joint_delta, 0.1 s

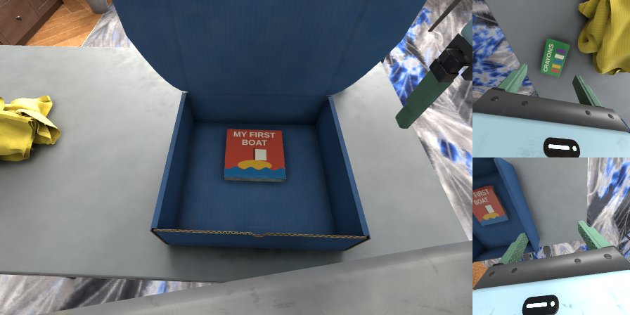R joints -3 112 60 130 117 -94 68, 369 -306 195, 0 0 -100, -18 -98 0, 100. L joints 136 83 -94 111 -86 97 -103, 430 461 99, -1 0 -100, 75 -67 -1, 91. Torso joints 303. Base. Head -9 57. Camera 215 -11 409, 53 -8 -84, -15 -99 0

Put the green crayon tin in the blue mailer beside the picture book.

R499501500499500501501500 L493499497500496491499497 E500500
